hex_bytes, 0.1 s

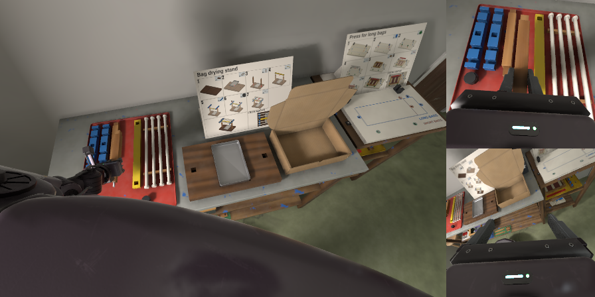R 580 401 34, -21 64 74, 96 26 5, 110. L -428 724 354, -13 71 69, 98 0 19, 26. Base. Head 17 60. Camera 806, 0 87 50, 100 0 0

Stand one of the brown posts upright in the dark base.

8038008038008008000008428747B27DA7E078AFF1800800800800800
